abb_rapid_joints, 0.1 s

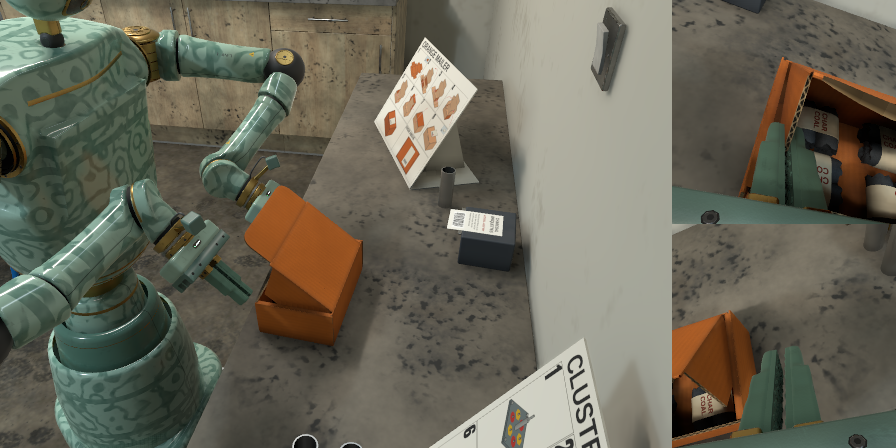R joints 75 52 -82 140 58 -110 125, 484 -193 162, 75 -3 -66, -8 -100 -5, 5. L joints 95 21 -123 123 48 -113 164, 502 86 97, 86 1 -51, 6 -100 7, 2. Torso joints 273. Base. Camera 813 -772 758, -23 78 -58, 96 27 -2
T_ROB_R: MoveAbsJ [74.7,52.3,-82.4,139.5,57.6,-110.4,125.4], vmax, fine, tool0;
T_ROB_R: g_MoveTo 4.6;
T_ROB_L: MoveAbsJ [95.4,21.3,-123.4,123.3,48.0,-112.9,164.2], vmax, fine, tool0;
T_ROB_L: g_MoveTo 2.2;
Set_torso [273.1];
Set_base [0.0,0.0,0.0];

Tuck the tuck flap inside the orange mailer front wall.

T_ROB_R: MoveAbsJ [88.1,49.2,-76.3,131.3,92.4,-114.0,118.4], vmax, fine, tool0;
T_ROB_R: g_MoveTo 2.9;
T_ROB_L: MoveAbsJ [95.2,21.2,-123.4,123.2,47.9,-113.4,164.6], vmax, fine, tool0;
T_ROB_L: g_MoveTo 0.3;
Set_base [-0.1,0.1,0.0];
